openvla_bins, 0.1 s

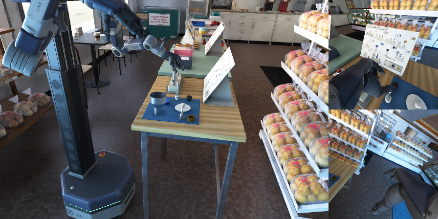R -125 -229 697, 21 78 59, 95 -2 -31, 96, tips 15 -12 123, 21 106 124, 4 106 125, -13 107 122, -28 104 102. L 91 -243 1381, 38 92 -2, -78 31 -54, 22, tips 15 -21 125, 15 -73 126, 6 -44 74, -9 -40 66, -22 -39 60. Base. Camera 1460, 2 -88 -48

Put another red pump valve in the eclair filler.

128 128 128 128 128 128 255 128 128 128 128 128 128 128 128 128 128 128 128 128 128 128 118 135 126 130 129 131 59 128 128 128 128 128 128 128 128 128 128 128 128 128 128 128 128 128 128
